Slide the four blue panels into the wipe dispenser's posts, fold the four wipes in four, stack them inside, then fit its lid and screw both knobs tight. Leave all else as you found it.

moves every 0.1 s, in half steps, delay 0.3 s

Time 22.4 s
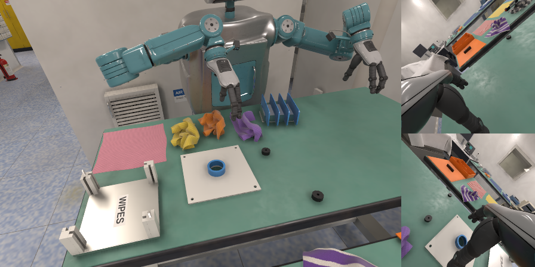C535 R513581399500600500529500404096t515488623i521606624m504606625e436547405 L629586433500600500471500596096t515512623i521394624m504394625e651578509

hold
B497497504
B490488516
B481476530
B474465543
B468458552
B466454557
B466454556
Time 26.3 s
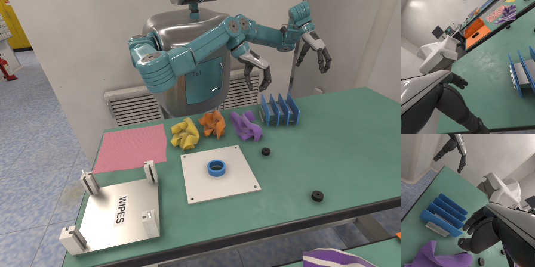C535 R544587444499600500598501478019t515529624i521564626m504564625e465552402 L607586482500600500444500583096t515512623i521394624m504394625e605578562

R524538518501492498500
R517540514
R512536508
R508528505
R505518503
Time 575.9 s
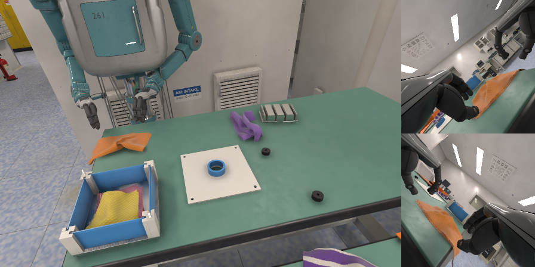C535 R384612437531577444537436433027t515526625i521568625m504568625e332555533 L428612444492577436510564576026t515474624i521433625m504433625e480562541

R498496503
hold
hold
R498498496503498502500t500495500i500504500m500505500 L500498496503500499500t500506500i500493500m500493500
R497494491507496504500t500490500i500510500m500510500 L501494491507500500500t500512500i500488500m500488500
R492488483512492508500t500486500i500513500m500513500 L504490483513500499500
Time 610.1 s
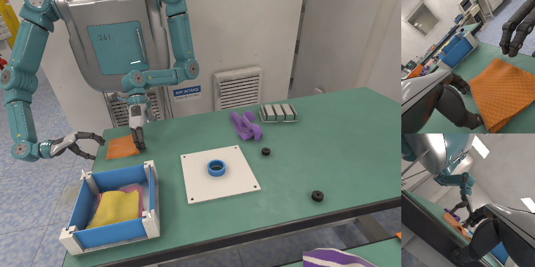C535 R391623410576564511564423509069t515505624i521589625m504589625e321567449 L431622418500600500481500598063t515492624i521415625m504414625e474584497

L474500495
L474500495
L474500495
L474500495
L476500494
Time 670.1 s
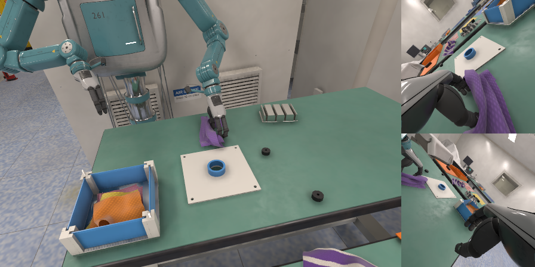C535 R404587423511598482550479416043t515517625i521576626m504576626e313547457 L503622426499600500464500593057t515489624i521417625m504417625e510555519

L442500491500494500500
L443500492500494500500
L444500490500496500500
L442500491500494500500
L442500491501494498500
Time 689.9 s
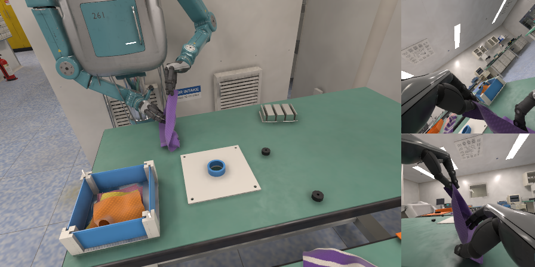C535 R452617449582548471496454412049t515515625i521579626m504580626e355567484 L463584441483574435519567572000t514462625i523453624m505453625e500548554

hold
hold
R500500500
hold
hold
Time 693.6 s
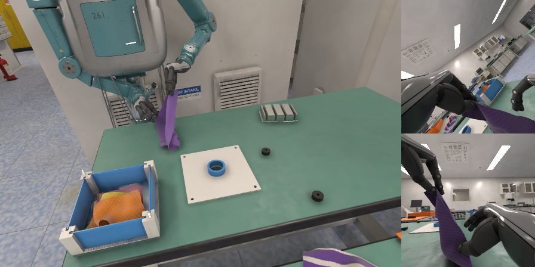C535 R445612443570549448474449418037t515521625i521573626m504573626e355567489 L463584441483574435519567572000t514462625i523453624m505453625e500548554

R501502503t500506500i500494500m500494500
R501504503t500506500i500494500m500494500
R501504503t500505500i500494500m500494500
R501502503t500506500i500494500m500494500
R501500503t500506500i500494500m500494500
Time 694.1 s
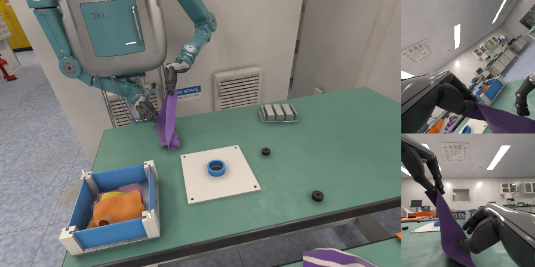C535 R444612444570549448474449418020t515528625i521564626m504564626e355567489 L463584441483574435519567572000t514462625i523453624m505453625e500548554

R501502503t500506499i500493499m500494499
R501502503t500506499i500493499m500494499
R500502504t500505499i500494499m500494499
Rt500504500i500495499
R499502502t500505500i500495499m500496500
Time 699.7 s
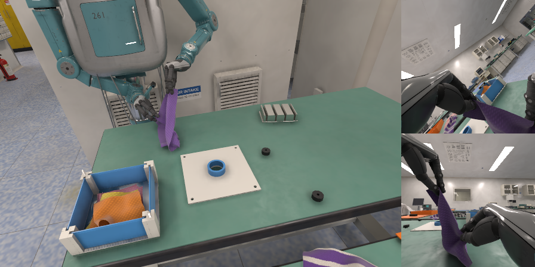C535 R443611444569552449478448418000t515541625i523549625m503549625e353567489 L463583441483574435519567572000t514462625i523453624m505453625e502547554

R487474487500494512500 L499488497503500499500e522492488
R486472489501494510500 L499488497e524490485
R484470487501492510500 L499486497503500499500e527488484
R485470486500492512500 L499486497506500499500
R485470486500492512500 L498488496506498499500
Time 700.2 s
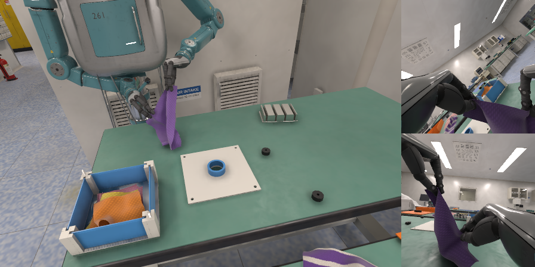C535 R440605441566558453489446417000t515542625i523549625m503549625e344567487 L463579440483575437519566573000t514462625i523453624m505453625e509545551

R485470486502492511500 L498488496
R484470487502492511500 L497488498504498500500
R483470486501494513500 L497488498507498500500
R484470485501494513500 L494492494509498501500
R482470484503494514500e474488471 L493492493509498501500
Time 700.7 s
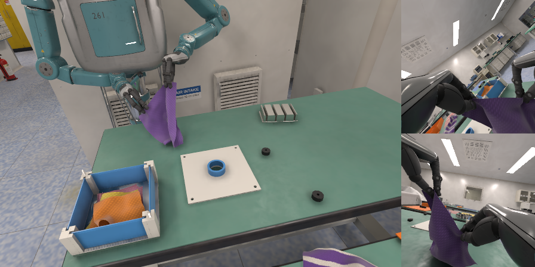C535 R436597437563566459501446416000t515542624i523549625m503549625e335566484 L463576439484578439519563575000t514462625i523453624m505453625e515542546

R479468484505492515500 L491494492511498502500
R480468487505492515500 L490494493512498503500
R481468485505492515500 L488494492514498504500
R481470485505494515500 L490494493515498503500
R483472486503494514500 L491496492512498503500
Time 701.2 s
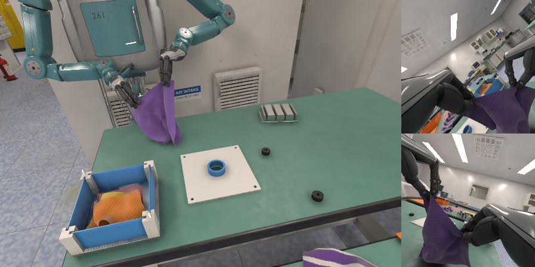C535 R431589434557574465513450415000t514542624i523549625m503549625e328563478 L461574438484582446517557581000t514462625i523453624m505453625e520541539

R484476487504494512500 L493496493511498502500
R488482492503496509500 L493498496506498502500
R493490496501498506500 L495498497504498500500
R497494498
hold
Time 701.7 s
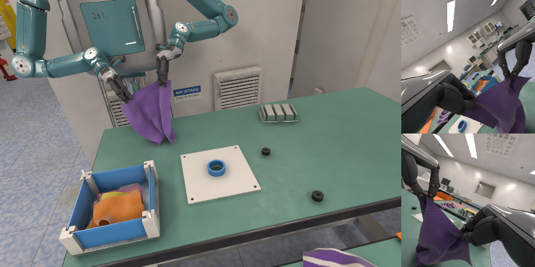C535 R426582431549582471524455414000t514542624i523549625m503549625e323559470 L458573436483588455514548587000t514462625i523453624m505453625e522542531

R500500500
hold
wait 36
R498496499502498501500 L498496499502500501500
R495490497504498505500 L495494497504500500500
R488484492506496506500 L490490493509500501500
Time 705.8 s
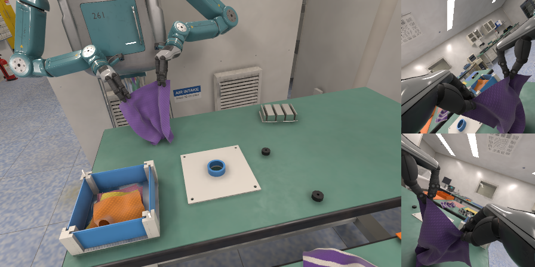C535 R425582430548583471525456414000t514542624i523549625m503549626e322558469 L458573436483588456513546588000t514462625i523453624m505453625e522542530

R485478490509496508500 L485486490512500503500
R480470487511494509500 L482482488515500503500
R479466484512494510500 L480480487517500504500
R478466486514492511500e485466452 L477480488518500505500
R480466487514492511500e487464451 L477480488519500503500
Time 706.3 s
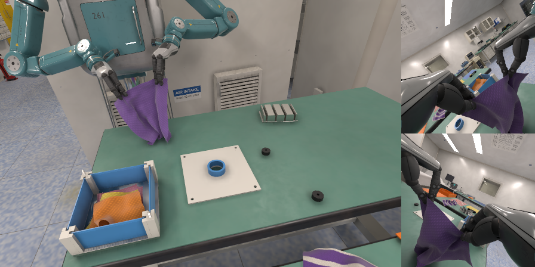C535 R423578429545586477529461413000t514542624i523550625m503549626e321556465 L455571435482591462512540591000t514462625i523453624m505453625e522543525

R477466488514492511500 L477478488518500502500
R475466491512494510500 L475478491517500504500
R472466492512494510500 L473476494517500504500
R471468493512494510500 L470476495517502504500
R470470495511494509500 L470478495514502504500
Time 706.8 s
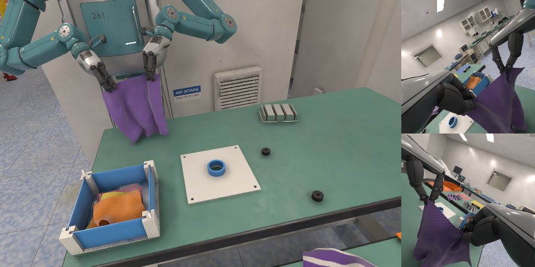C535 R416569426537592490539475411000t514542624i523550625m503549626e317548454 L449565432479595477511526596000t514462625i523453624m505453625e519547511

R470472495512496508500 L470480495514500504500
R469472497512496508500 L469480497514500504500
R469474497511496509500 L467480495514500504500
R471478498509496508500 L469482497512500503500
R472482499508496505500 L469486499511500502500
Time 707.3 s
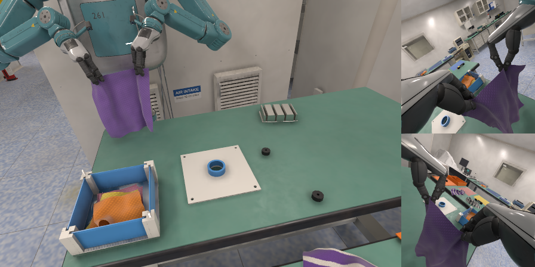C535 R408561425530595502544488411000t514543624i523550625m503549626e313539448 L441560431476597491511512599000t514462625i523453624m505453625e511551497

R471488500507496504500 L470490502509502501500
R472492503505498503500 L472492503507502500500
R473494504505498503500 L473494504
R479496503 L478496505503500499500e484498480
R484498502502500501500 L484498502503500499500
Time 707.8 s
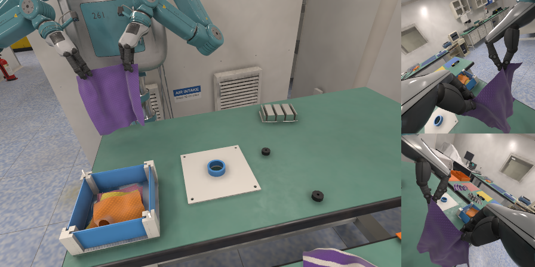C535 R400556425524597510548497412000t514543624i523549625m503549626e307532446 L433556432474597500512503599000t513462625i523453624m505453625e502552486

R492500502502500501500 L490498501
R494500501502500501500
hold
R500500500
hold
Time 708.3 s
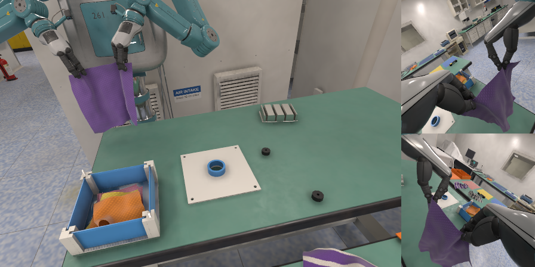C535 R396555426523597512549500413000t514543624i523549625m503549626e302529447 L429555432474597503512500599000t513462625i523453624m505453625e498552481

hold
hold
hold
hold
hold
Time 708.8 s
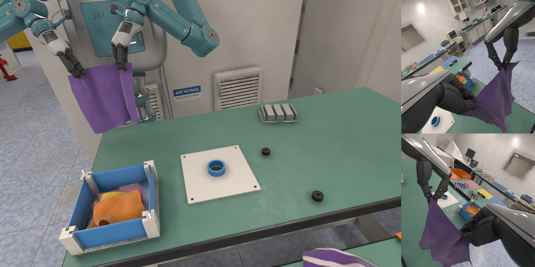C535 R396555426522597513548500412000t514543624i523549625m503549626e302529447 L429555432474597503512500599000t513462625i523453624m505453625e498552481

hold
hold
hold
hold
hold
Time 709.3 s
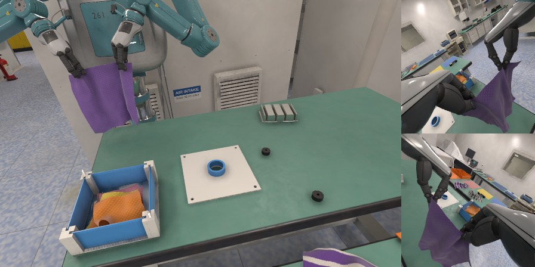C535 R396555426522597513548500412000t514543624i523549625m503549626e302529447 L429555432474597503512500599000t513462625i523453624m505453625e498552481

hold
L500502500
R500502500 L500502500501498498500
R503504499 L500504500500494496500
R503506499 L499506502502490494500
R502506501 L499508502500488493500
R502508501 L502508501500486493500
R503508499 L502508501501486491500
R503508499 L500508500501486491500
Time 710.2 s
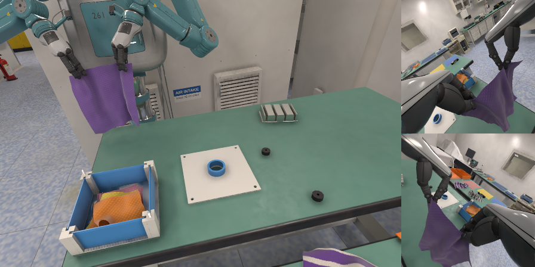C535 R396556426522597513548500412000t514543624i523549625m503549626e302529448 L429556432477597502508500600000t513462625i523453624m505453625e496552480

R503508499 L500510500501486491500
R503508499 L502510501501486491500
R501506498 L501508503501488491500
R500506500 L499506502500490493500
R500506500 L500504500499492494500
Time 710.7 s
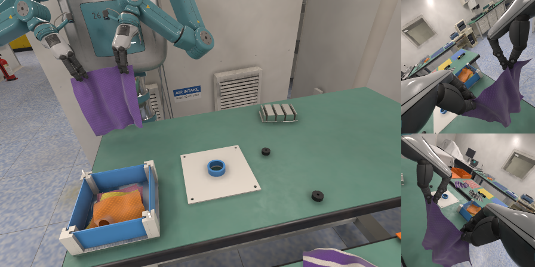C535 R397558426522597513548500413000t514543624i523549625m503549626e303530448 L429558433484599500495499600000t514462625i523453624m505453625e492553478

hold
hold
hold
hold
hold
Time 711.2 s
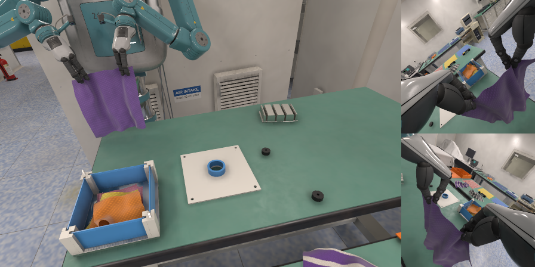C535 R397560426522597513548500412000t514543624i523549625m503549626e303531449 L429560433489599499487500599000t514462625i523453624m505453625e489553477

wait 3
R501504498 L500504500
R501508498 L501508498
R501512498 L502512497500498500500
R500516496 L503516495
R500520493 L504520493
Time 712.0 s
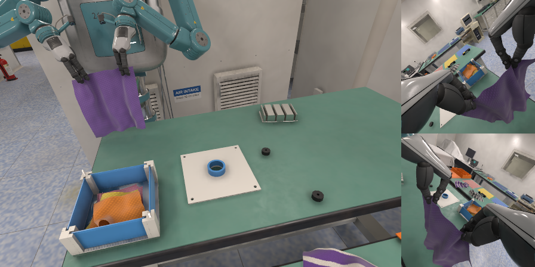C535 R397560426522597513548500412000t514543624i523550625m503549626e303531449 L430560433489599499487500599000t514462625i523453624m505453625e489553477

R500522488 L504522491
R501522484 L503522485
R503520481 L504520479
R504518476497502501500 L505518474498498499500
R504518472496502502500e508500491 L503518473
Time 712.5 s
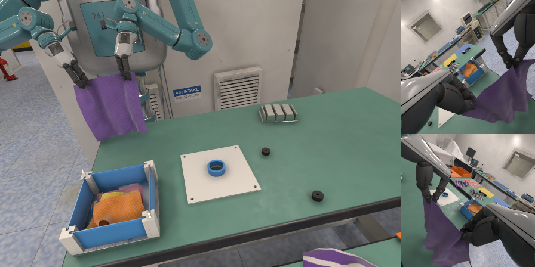C535 R397564424522597513548500413000t514543624i523550625m503549626e303532450 L430565431489599499486500599000t514462625i523453624m505453625e491554479

R504518472496500502500 L502520471497502501500
R504520472494500501500 L504520472496502500500
R505522470492502502500 L504522472494502498500
R505526470492502502500 L504526472493502500500
R503526469492502502500 L505528470493502500500
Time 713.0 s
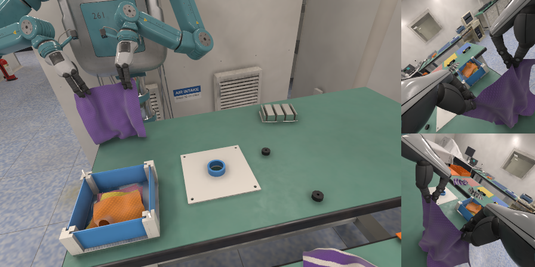C535 R398570418521597511548499412000t514543624i523549625m503549626e304533449 L431570425490599498486501599000t514462625i523453624m505453625e492554480

R504526472490502501500 L505526470491502499500e509496501
R504528472490502501500 L503526469491502499500e507496500
R504530472490500501500 L505528470493500500500e506498502
R505530470490500501500 L505532470494500498500
R505532470492502502500 L507534471492500497500
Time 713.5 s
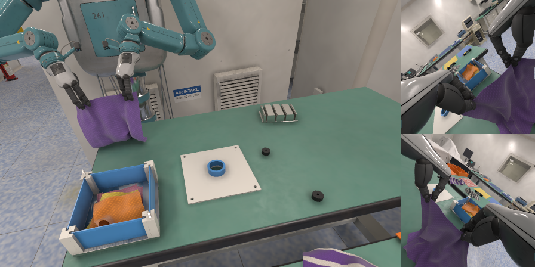C535 R399576409520598503547493412000t514543624i523549625m503549626e307536449 L432577416491599492488507599000t514462625i523453624m505453625e494554481

R505532470492502502500 L506532473491502499500
R506532473491502499500 L506534473493502500500
R506534473491500499500 L507534471494500498500
R507532471491500499500 L504532472492500497500
R505530474493502500500 L505528474491500499500
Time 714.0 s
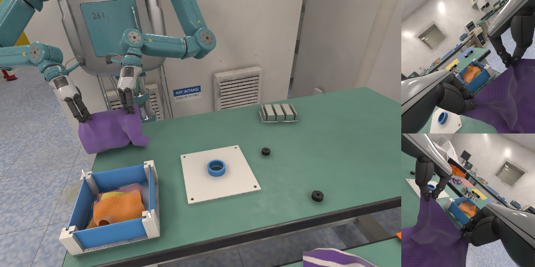C535 R400585401519598495546487412000t514543624i523549625m503549626e311540450 L434585408492599486489513599000t514462625i522453624m505453625e494554481

R504524479493502500500 L504526479
R503518485 L503518485496500500500
R502512489497500501500 L501510491
L500506496
R501500498
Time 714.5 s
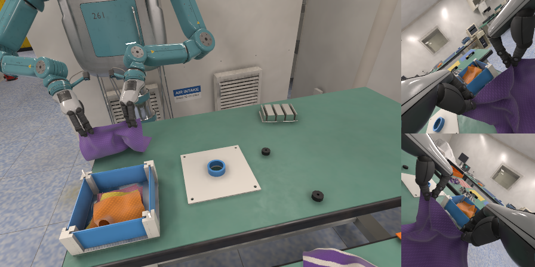C535 R402593394519597488545481413000t514543624i523549625m503549626e314543451 L435593401493598480490519598000t514462625i522453624m505453625e493555482

hold
hold
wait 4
R501504503498500499500 L501502503498500499500
R498508506496500500500 L498506506496500500500
R497514512494500498500 L498514511494500498500
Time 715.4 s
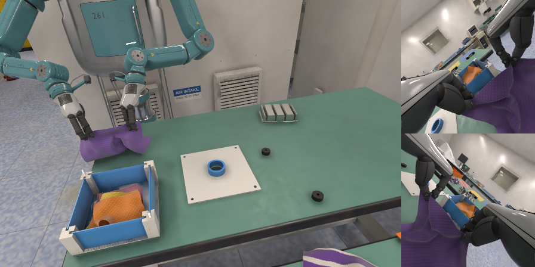C535 R402594393519597487545480413000t514543624i523549625m503549626e315544450 L435594400493598479490520597000t514462625i522454624m505453625e493555482

R496518517492502497500 L497518515492500497500
R496522521491502496500 L494522520491502499500
R495526526489500495500 L494526524489502498500
R494526527491500496500 L494526524488500497500
R493524529491502496500e494516534 L495524526489500498500e501510524
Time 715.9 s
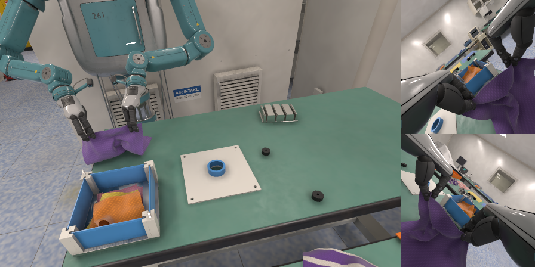C535 R401597395521596482544475414000t514543624i523549625m503549626e315546454 L435597402495596474490525596000t514462625i522454624m505453625e492556484

R495522530491502496500 L494524527491502499500
R495524530491500499500 L496522528491502499500
R495522530492500497500 L495522530492500497500
R493520529492502497500 L493520529492500497500
R495520530492502497500 L494520527492500497500
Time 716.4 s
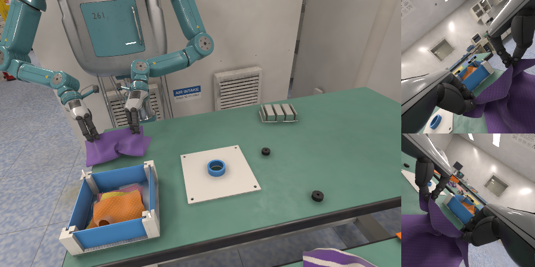C535 R400603402524593473543466416000t514542624i523549625m503549626e313551464 L434604409496594465492534594000t514462625i522454624m505453625e493559492

R493520529492500497500 L494520527494502498500
R494518527494500498500 L495518526494502498500
R495518526496500500500 L496516524494500498500
R496516524496500500500 L496516524496500500500
R496516524496500500500 L495516523496502500500
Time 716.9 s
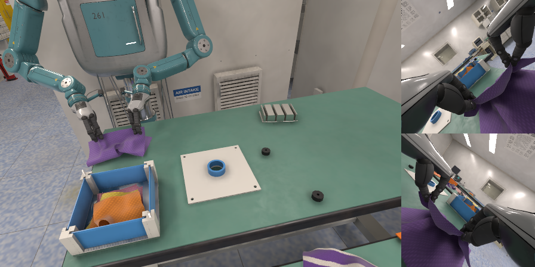C535 R398609410525591467542459419000t514542624i523549625m503549626e312555475 L432609416497591459494541591000t513462625i522454624m505453625e492562499

R495514523494502498500 L495516523496502500500e500502512
R496514524 L496514521494500498500e499502509
R496512521497500498500 L497512519
R496512517497500498500 L496512517498500499500
R497510512 L497508512498500499500
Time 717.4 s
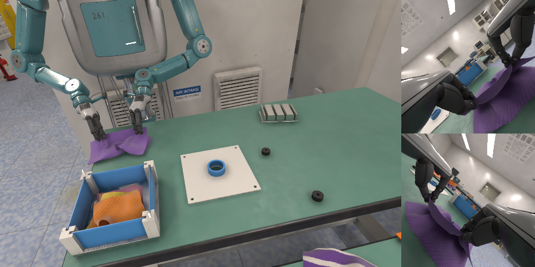C535 R397613416526589463541455420000t514542624i523549625m503549626e313558483 L431613422498589455495545589000t513462625i522454624m505453625e491563504

R497506508497500501500e500500504 L497504508
R500502504
L500502500
hold
hold
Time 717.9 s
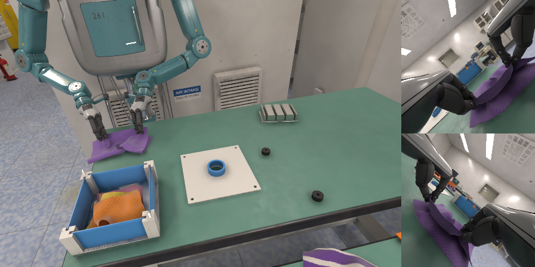C535 R397615420527588461540453422000t514542624i523549625m503549626e313559488 L430615425499588453495547588000t513462625i522454624m505453625e490564506

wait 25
L499500502498502499500
R501502503498500499500 L500502504496502500500
R498504506494500498500 L501506506493500500500
R499508509491500496500 L500508507491500499500
R498508511488502497500 L498508511489502498500
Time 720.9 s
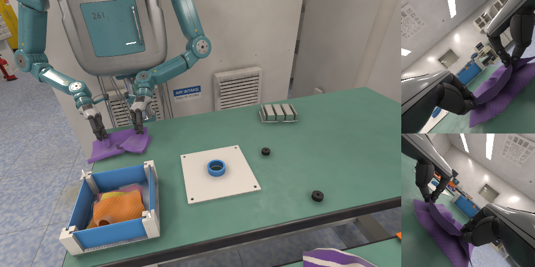C535 R397615420527588460540452422000t514542624i523549625m503549626e313558488 L430615425499588452496548588000t513462625i522454624m505453625e490564506

R497510512489502498500 L497508512489502498500
R497510512489500498500 L498510511488502497500
R497510512488500497500 L499510509487502499500
R497510512489500498500 L499510509489502498500
R499510509491500496500 L499510509489502498500
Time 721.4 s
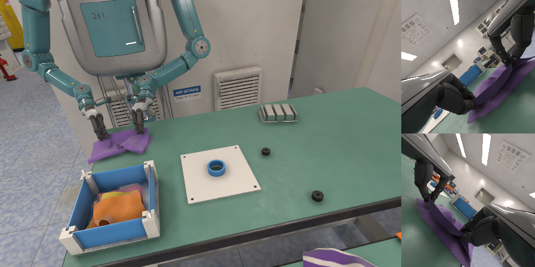C535 R396617422528583453539445426000t514542624i523549625m503549625e315560495 L430617427499583445497555583000t513462625i522454624m505453625e490564508

R500508507492500497500 L497508508491502499500
R500506507492500497500 L498508506494502498500
R500504504
R499504502497500501500 L499504502496500500500
hold
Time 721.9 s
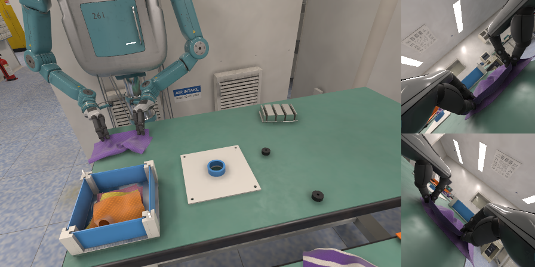C535 R396619424531578446537438431000t514542624i523549625m503549625e316560497 L430619429499578437500563578000t513462625i522454624m505453625e488565509

R500500500 L500500500500500500500
hold
hold
hold
hold
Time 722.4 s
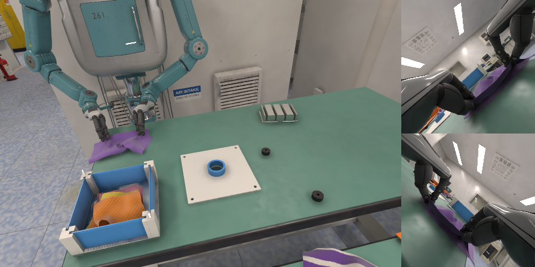C535 R396619425531577444537436433000t514542624i523549625m503549625e317561496 L430620429500576436500564576000t513462625i522454624m505453625e487565509

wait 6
Rt503516493i497490495m501495497 Lt503482493i498507497m499504498
R500498500t502504497i498501499m501504499 Lt503493497i499495501m499494500
Rt501489500i498513501m501516501 L500498500t502507499i499484501m499485500
Rt501484501i499518501m501514500 Lt502511500i499484501m500479502
Rt501482501i498517500m501515500 Lt502514500i499480499m500486500
Rt500490500i499509499m500507499 Lt500508501i500488500m500492500
Rt500497500i500502499m500503500 Lt500503500i500494500m500498499
